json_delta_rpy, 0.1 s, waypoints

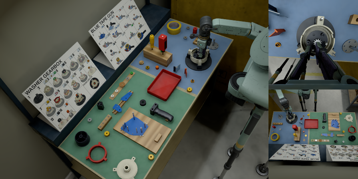R 545 -205 92, 1 -3 -100, 10 -100 3, 14. Base. Camera 131 943 1343, 40 -44 -80, -82 -56 -10

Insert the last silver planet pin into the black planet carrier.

{"arm": {"position": {"x": -0.1, "y": 1.1, "z": 15.7}}, "base": {"forward": -0.1, "left": -0.2, "turn_left": 0.0}}
